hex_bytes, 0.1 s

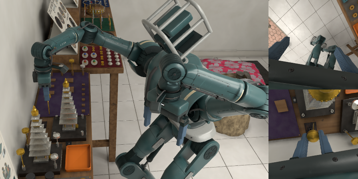R -326 745 1058, 0 100 1, 23 1 -97, 26. L 119 586 679, -1 100 -3, -74 2 67, 110. Base. Camera 923, 3 55 84, 100 -6 0

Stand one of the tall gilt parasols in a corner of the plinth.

81590C82F800800800FFF800800800800800800000800800800
